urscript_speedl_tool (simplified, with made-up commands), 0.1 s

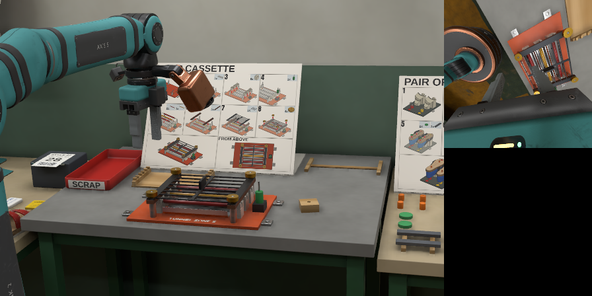R -178 409 1491, 0 100 0, 49 0 87, 60. Camera 598, -1 28 96, 100 4 0

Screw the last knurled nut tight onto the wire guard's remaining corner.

halt
